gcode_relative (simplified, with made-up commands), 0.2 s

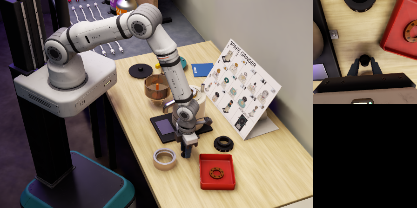R 577 96 21, 0 0 -100, 82 -57 0, 34. Base. Camera 1201 -1017 1343, -43 63 -64, 82 57 0

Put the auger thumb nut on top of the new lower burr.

G91 G1 X-0.6 Y-0.6 Z-0.6 A0.0 B0.0 C0.5 S0.0
